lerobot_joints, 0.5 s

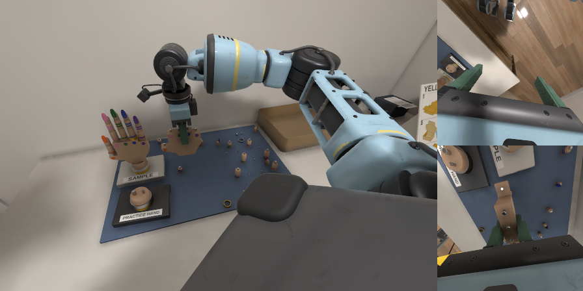R joints 133 58 -97 100 -82 94 -9, 515 -340 165, 0 0 -100, 77 -64 0, 25. L joints 142 40 -62 119 130 -115 93, 322 173 366, 0 0 -100, 0 100 0, 110. Torso joints 376. Base. Head -52 40. Camera 177 -67 487, 47 -61 -64, -79 -61 0
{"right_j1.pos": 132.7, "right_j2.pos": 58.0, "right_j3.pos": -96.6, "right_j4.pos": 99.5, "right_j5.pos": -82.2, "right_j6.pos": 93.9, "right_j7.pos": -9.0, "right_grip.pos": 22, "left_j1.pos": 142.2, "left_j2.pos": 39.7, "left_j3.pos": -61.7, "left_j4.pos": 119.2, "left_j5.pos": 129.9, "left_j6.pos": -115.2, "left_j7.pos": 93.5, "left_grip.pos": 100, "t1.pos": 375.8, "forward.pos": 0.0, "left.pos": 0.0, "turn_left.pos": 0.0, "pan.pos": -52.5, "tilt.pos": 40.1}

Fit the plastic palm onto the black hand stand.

{"right_j1.pos": 131.2, "right_j2.pos": 43.0, "right_j3.pos": -94.0, "right_j4.pos": 98.9, "right_j5.pos": -80.2, "right_j6.pos": 92.9, "right_j7.pos": 6.6, "right_grip.pos": 1, "left_j1.pos": 142.0, "left_j2.pos": 39.8, "left_j3.pos": -61.7, "left_j4.pos": 119.4, "left_j5.pos": 129.8, "left_j6.pos": -115.1, "left_j7.pos": 93.4, "left_grip.pos": 100, "t1.pos": 376.9, "forward.pos": 0.0, "left.pos": 0.0, "turn_left.pos": 0.0, "pan.pos": -52.5, "tilt.pos": 40.1}
